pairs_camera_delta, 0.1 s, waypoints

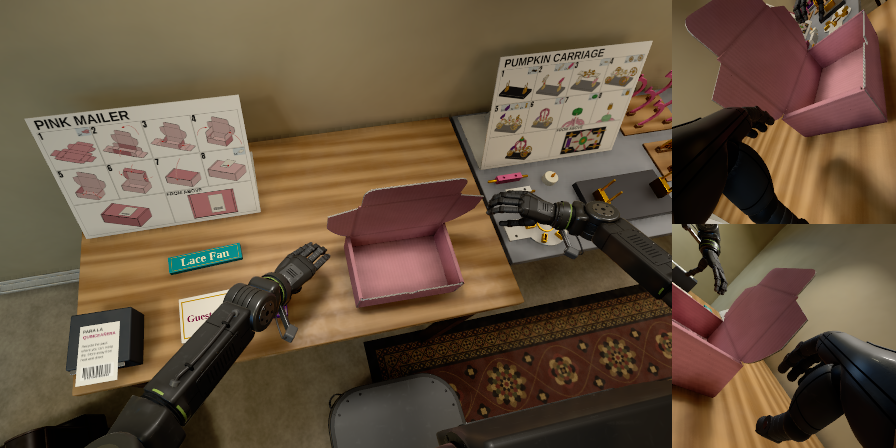R 382 -17 939, -67 15 73, -69 -49 -54, 48, tips 13 9 105, 18 70 105, 3 70 105, -11 70 102, -23 71 92. L -65 117 847, 4 24 97, -65 74 -16, 81, tips 13 27 93, 18 -106 94, 4 -107 95, -11 -106 91, -24 -100 76. Base. Camera 925, 6 -43 -90

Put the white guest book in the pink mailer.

R: position x=-10 y=-25 z=+11 rotation rx=-0.1 ry=+0.1 rz=+0.6 thumb thumb_x=+0 thumb_y=+0 thumb_z=+0 index index_x=+0 index_y=+0 index_z=+0 middle middle_x=+0 middle_y=+0 middle_z=+1 ring ring_x=+0 ring_y=+0 ring_z=+0 little little_x=+0 little_y=+0 little_z=+0 | L: position x=-25 y=+7 z=-2 rotation rx=-1.8 ry=-3.5 rz=-7.7 thumb thumb_x=+0 thumb_y=+0 thumb_z=+0 index index_x=+0 index_y=+0 index_z=+0 middle middle_x=+0 middle_y=+0 middle_z=+0 ring ring_x=+0 ring_y=-1 ring_z=-1 little little_x=-1 little_y=-3 little_z=-3 | base forward=+0 left=+0 turn_left=+0.0
